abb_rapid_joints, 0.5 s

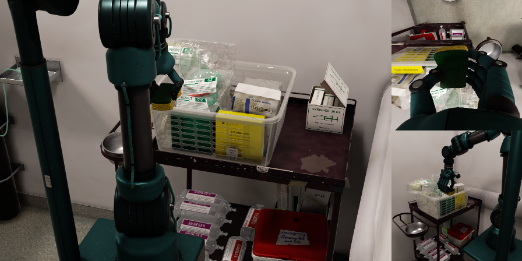R joints -16 -3 118 6 58 -79, 399 87 1086, 14 -2 -99, 0 100 -2, 43, tips 0 -34 144, 35 27 147, 12 27 147, -12 27 146, -35 27 147. Camera -924 -443 1822, 81 26 -52, 30 -95 -2
MoveAbsJ [-16.1,-3.1,117.6,5.8,58.1,-79.1], vmax, fine, tool0;
g_MoveTo 43.3;
Set_thumb [0.0,-34.4,144.2];
Set_index [34.5,26.6,146.5];
Set_middle [11.5,27.2,146.6];
Set_ring [-11.5,27.1,146.5];
Set_little [-34.5,27.2,146.6];

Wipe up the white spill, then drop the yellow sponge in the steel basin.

MoveAbsJ [-30.1,5.4,110.0,4.9,58.5,-64.1], vmax, fine, tool0;
g_MoveTo 28.6;
Set_thumb [0.0,-28.3,144.2];
Set_index [34.5,24.1,146.0];
Set_middle [11.5,24.3,145.8];
Set_ring [-11.5,24.9,146.5];
Set_little [-34.5,24.2,145.6];
